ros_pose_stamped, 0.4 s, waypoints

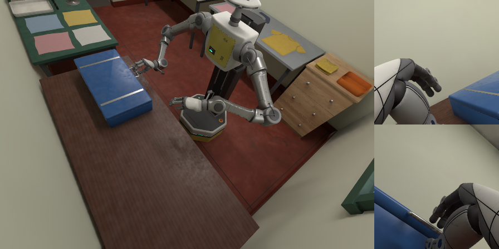R 626 -290 884, 93 -4 -37, 37 -2 93, 26, tips 15 29 134, 25 72 135, 7 72 135, -11 43 71. L 632 210 1023, 39 -58 -72, -74 27 -62, 59, tips 12 -13 134, 26 -88 135, 7 -89 135, -11 -43 72. Base. Camera 1035 658 1776, -42 -35 -84, -78 61 14
right_pose: {position: {x: 0.6256, y: -0.2904, z: 0.8835}, orientation: {x: 0.600, y: 0.572, z: 0.386, w: 0.405}}
right_gripper: {position: 0.0263}
right_thumb: {thumb_x: 0.0151, thumb_y: 0.0293, thumb_z: 0.1342}
right_index: {index_x: 0.0252, index_y: 0.0718, index_z: 0.1351}
right_middle: {middle_x: 0.0065, middle_y: 0.0719, middle_z: 0.1352}
right_ring: {ring_x: -0.0110, ring_y: 0.0430, ring_z: 0.0711}
left_pose: {position: {x: 0.6317, y: 0.2095, z: 1.0232}, orientation: {x: -0.475, y: 0.795, z: -0.376, w: 0.019}}
left_gripper: {position: 0.0588}
left_thumb: {thumb_x: 0.0125, thumb_y: -0.0133, thumb_z: 0.1340}
left_index: {index_x: 0.0258, index_y: -0.0881, index_z: 0.1353}
left_middle: {middle_x: 0.0069, middle_y: -0.0886, middle_z: 0.1350}
left_ring: {ring_x: -0.0106, ring_y: -0.0432, ring_z: 0.0716}
base: {forward: 0.0000, left: 0.0000, turn_left: 0.000}

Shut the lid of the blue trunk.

right_pose: {position: {x: 0.6069, y: -0.2891, z: 0.8913}, orientation: {x: 0.600, y: 0.572, z: 0.386, w: 0.405}}
right_gripper: {position: 0.0329}
right_thumb: {thumb_x: 0.0151, thumb_y: 0.0263, thumb_z: 0.1342}
right_index: {index_x: 0.0252, index_y: 0.0748, index_z: 0.1351}
right_middle: {middle_x: 0.0065, middle_y: 0.0749, middle_z: 0.1352}
right_ring: {ring_x: -0.0110, ring_y: 0.0430, ring_z: 0.0712}
left_pose: {position: {x: 0.6315, y: 0.2094, z: 1.0233}, orientation: {x: -0.475, y: 0.795, z: -0.376, w: 0.019}}
left_gripper: {position: 0.0591}
left_thumb: {thumb_x: 0.0127, thumb_y: -0.0138, thumb_z: 0.1340}
left_index: {index_x: 0.0258, index_y: -0.0874, index_z: 0.1353}
left_middle: {middle_x: 0.0069, middle_y: -0.0879, middle_z: 0.1350}
left_ring: {ring_x: -0.0106, ring_y: -0.0435, ring_z: 0.0713}
base: {forward: -0.0001, left: 0.0000, turn_left: 0.000}
